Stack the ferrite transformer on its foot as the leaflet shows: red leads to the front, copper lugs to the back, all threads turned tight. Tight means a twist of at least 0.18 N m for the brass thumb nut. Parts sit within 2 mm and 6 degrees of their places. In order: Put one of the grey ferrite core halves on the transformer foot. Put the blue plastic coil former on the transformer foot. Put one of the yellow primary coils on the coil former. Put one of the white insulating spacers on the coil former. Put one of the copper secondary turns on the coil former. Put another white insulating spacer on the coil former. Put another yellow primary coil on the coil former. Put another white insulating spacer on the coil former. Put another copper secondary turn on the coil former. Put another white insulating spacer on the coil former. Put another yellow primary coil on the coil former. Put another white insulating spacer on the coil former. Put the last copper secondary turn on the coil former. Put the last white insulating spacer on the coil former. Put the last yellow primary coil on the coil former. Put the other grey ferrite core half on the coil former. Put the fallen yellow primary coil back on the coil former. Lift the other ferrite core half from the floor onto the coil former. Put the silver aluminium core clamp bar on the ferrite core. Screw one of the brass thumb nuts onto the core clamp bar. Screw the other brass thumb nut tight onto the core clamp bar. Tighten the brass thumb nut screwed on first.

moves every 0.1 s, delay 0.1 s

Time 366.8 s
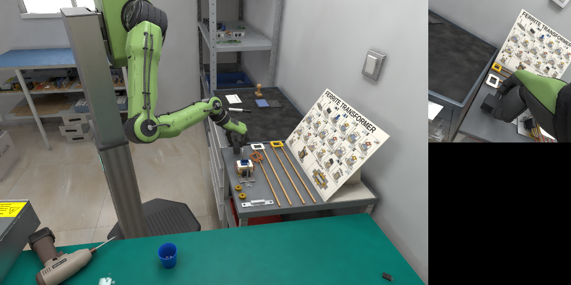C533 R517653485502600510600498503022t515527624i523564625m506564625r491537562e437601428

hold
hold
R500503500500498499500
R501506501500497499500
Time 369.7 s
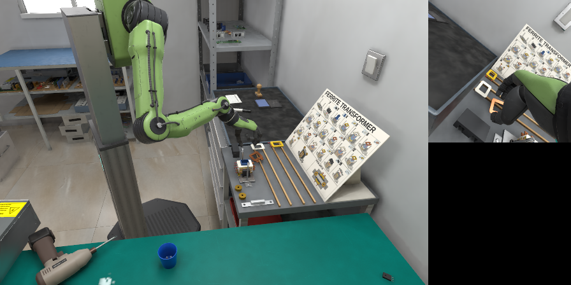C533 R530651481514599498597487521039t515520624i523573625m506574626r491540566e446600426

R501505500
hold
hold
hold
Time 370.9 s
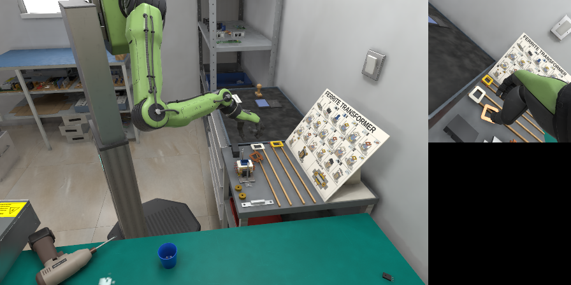C533 R531639481514599497596487523039t515520624i523573625m506574626r491540566e446585427

hold
hold
hold
hold
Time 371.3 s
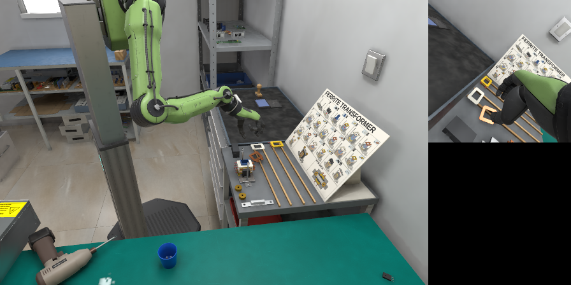C533 R531639481514599497596487523039t515520624i523573625m506574626r491540566e446585427

R503505499499499499500t500505500i500495500m500494500
R508511498498498499500
R512518496497496498500t500505500i500495500m500494500
R515524495496494497500t500504500i500496500m500496500
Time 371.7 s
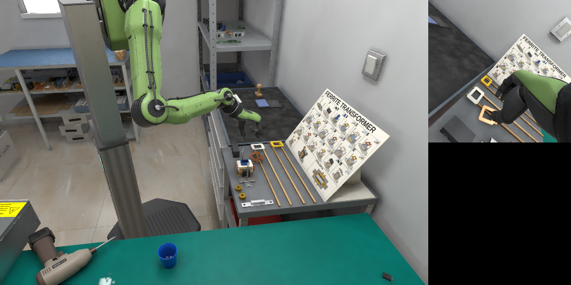C533 R533642481515599496596486526030t515524624i523569625m506569626r491540566e447587429

R516526495496494497500t500501500i500499500m500499500
R514525496496494497500t501508498i500496499m500495498r500501499
R510518498497496498500t500502500i500499500m500499500r499500500
R505511499t500507499i500497500m500496499r500500499
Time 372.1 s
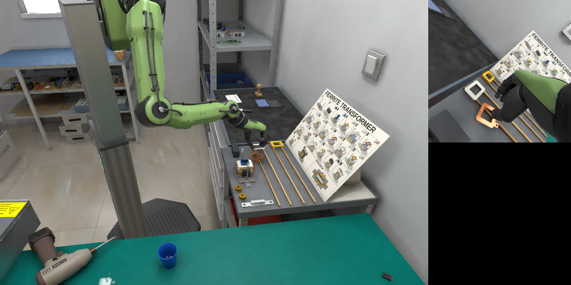C533 R539653478520598491592484535020t516529624i523565625m506564625r490540566e449590435

R502506499t501512497i499494499m500494498r500500497
R500503499t500498500i500501500m500502500r500500501
R500501500
Rt499492502i501504501r500500502
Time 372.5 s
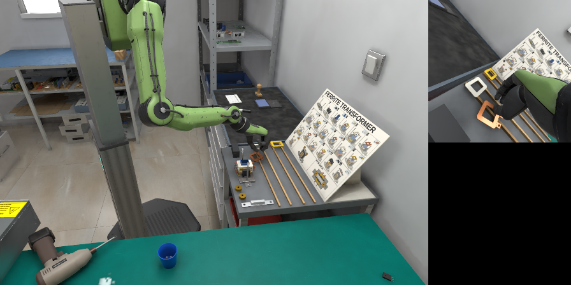C533 R540655478520598491592484535014t516534623i523563625m506563624r490540565e449591436

hold
hold
R500506498500499500500
R501512496
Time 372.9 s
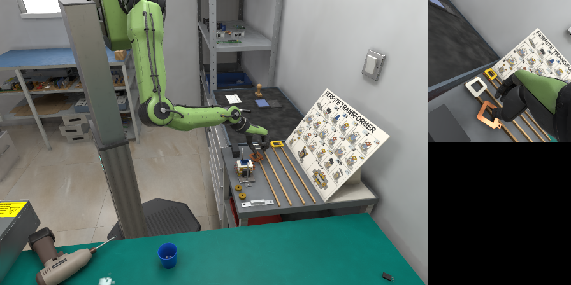C533 R540656478520598491592484535022t515529624i524566626m506566625r490540566e449591436

R501513497
R500511500
R498507501
R497503501501500500500
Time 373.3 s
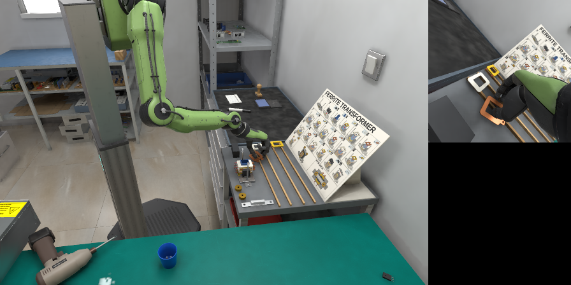C533 R541661477520598491592484536022t515529624i524565626m506566625r490540566e449592438

R496500500
R496500500
R496500501
R496500501501500500500
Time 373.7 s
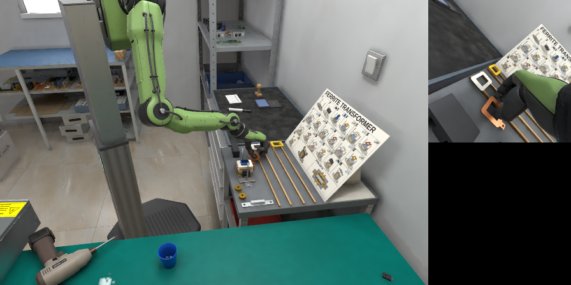C533 R539661477520598492592484536022t515529624i524565626m506566625r490540566e448592437

hold
hold
hold
R500500500500501501500
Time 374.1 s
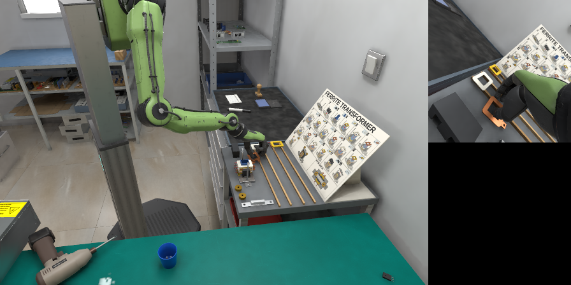C533 R538661478520598493592484536022t515529624i524565626m506566625r490540566e447591437

R500500500501502501500
R501500500502502500500
R501500499502502500500
R501500499502502501500
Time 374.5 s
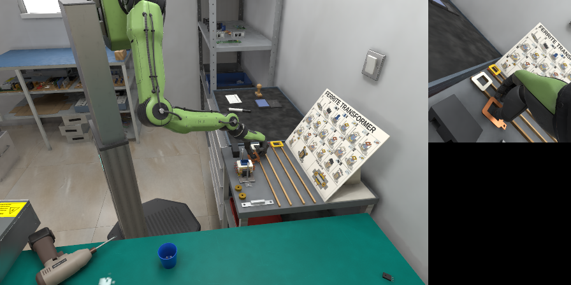C533 R538661478519598495593484533022t515529624i524565626m506566625r490540566e447591437

R501500499502503501500
R501500499
R501500499502502501500
R500500499502503501500
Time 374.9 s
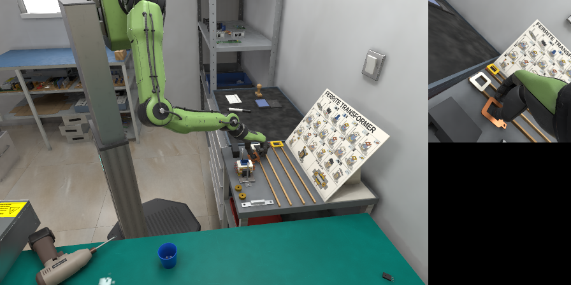C533 R539661477518598497594484529022t515529624i524565626m506566625r490540566e448591437

R500500499502503501500
R501500499502502500500t500499500
R501500499502502500500
R501500499502502501500
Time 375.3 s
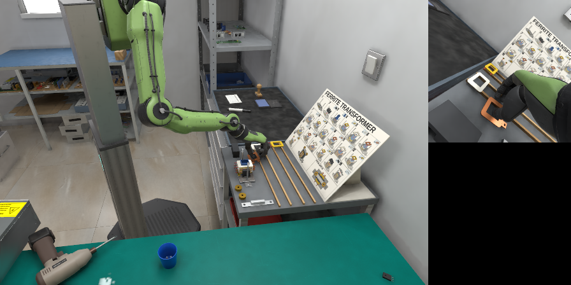C533 R539661477517599499595484525022t515528624i524565626m506566625r490540566e448591436

R501500499501502501500
R501500499501502501500
R501500500502502500500
hold
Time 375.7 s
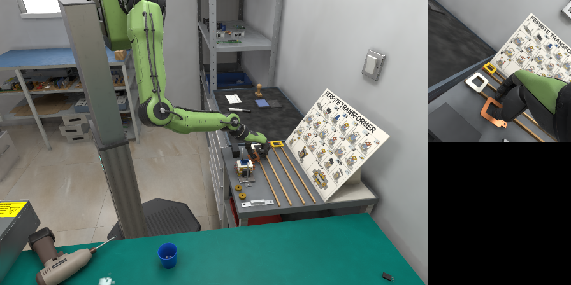C533 R539661476516599500596484522022t515528624i524565626m506566625r490540566e448591436

R500500500
Rt500500501
hold
Rt500503500i500495500m500497500
Rt500506500m500496501
Rt500506500i500494500m500496501
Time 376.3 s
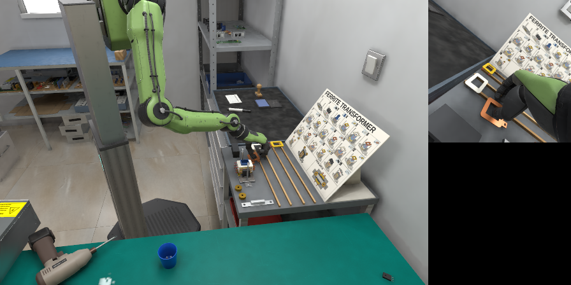C533 R539661477516599501596484521017t515531625i524562626m506563625r490540566e448591436

Rt500505500i500494500m500495500
Rt500505500i500494500m500494500
Rt500506500i500494500m500494500
Rt500501499i500499499m500494499
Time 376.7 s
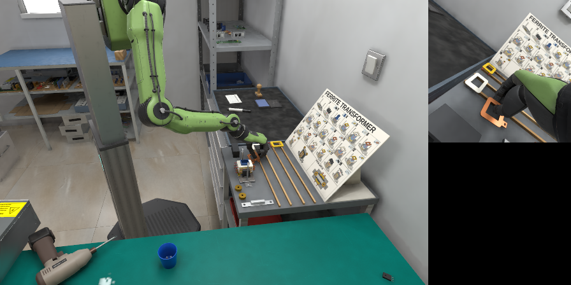C533 R539661477516599501596484521007t515535625i524557626m506557626r490540566e448591436

Rt500503499i499497499m500498499
Rt501509497i499495498m500497498r500500499
Rt501515496i498492498m500496498r500500497
Rt502519494i498491497m500494497
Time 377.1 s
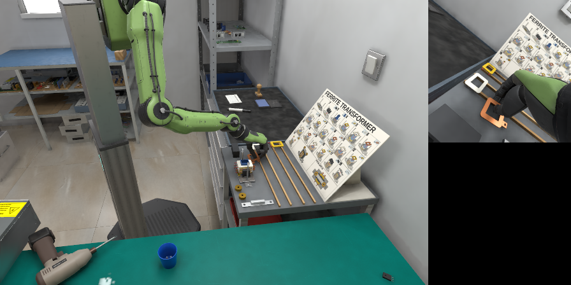C533 R539661477516599501596484521005t515536625i524556626m506556626r490540565e448591436

Rt502517494m500493497r500500497
Rr500500497
Rm499492496r500500497
Rr500500497
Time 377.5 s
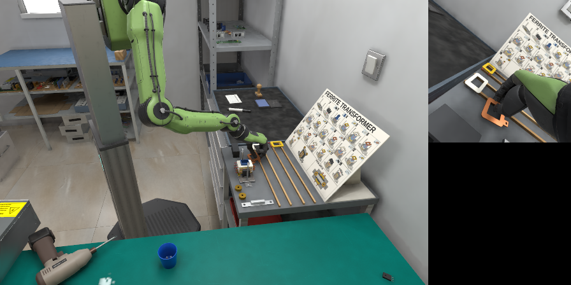C533 R539661477516599501596484521004t515537625i524555626m507556626r490540561e448591436

Rr500498500
Ri498492497
hold
Rr500499501
Rr500499501
Rr500499501
hold
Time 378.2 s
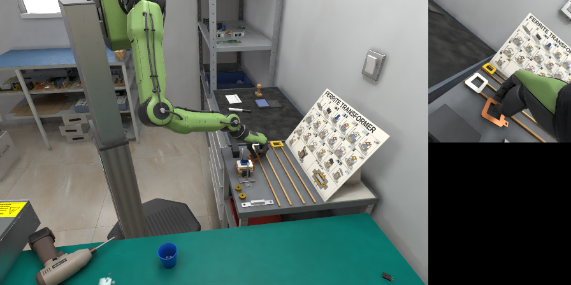C533 R539661477516599501596484521004t515537625i524556626m506556625r490537562e448591436

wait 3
R500492500
R499482498499501500500
R497474490499504501500
R494469481500507502500
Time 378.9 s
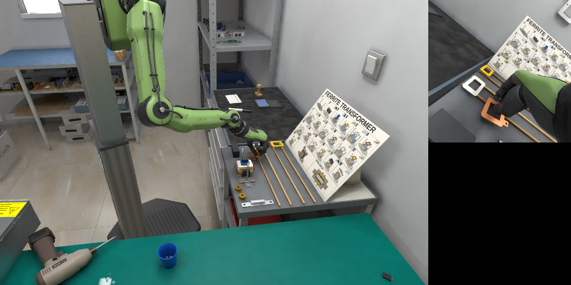C533 R539655475515599500597485519004t515537625i524556626m506556625r490537562e449588431

R492468471500510503500
R490469464500512503500
R489472463500512503500
R490474466501511502500
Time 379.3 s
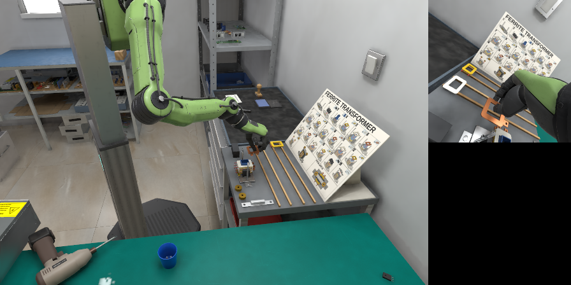C533 R535641460511599498599489503004t515537625i524556626m506556625r490537562e453571413

R491477470501509502500
R492481474502507503500
R493485477501505504500
R494490479500504505500
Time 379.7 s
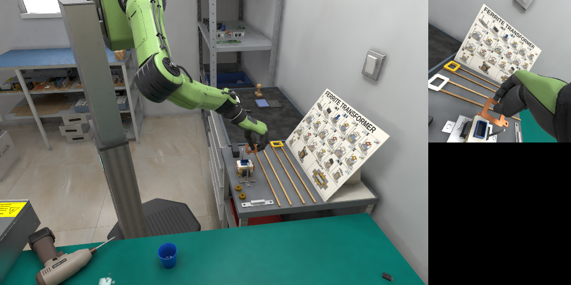C533 R531633448507600499599493492004t515537625i524556626m506556625r490537562e465546401

R495499481500504505500
R495507483501504504500
R496510488
R497510495501501500500
